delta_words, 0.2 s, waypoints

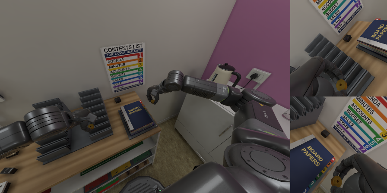R 50 426 425, 0 100 0, -63 0 77, 18, tips 15 30 124, 24 62 125, 6 64 125, -10 43 56, -22 42 51. L -264 423 250, 0 100 0, 16 0 -99, 18, tips 15 -29 124, 24 -63 126, 6 -61 125, -10 -43 56, -22 -42 51. Base. Camera 577, 0 67 74, 100 -1 0

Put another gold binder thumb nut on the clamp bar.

R right 0 tipaway 0 close 14t501516495i499493498m499490496r500500500l501499501 L tipaway 0 close 14t502486496i499508498m500505498r500500500l500500500 B505437527
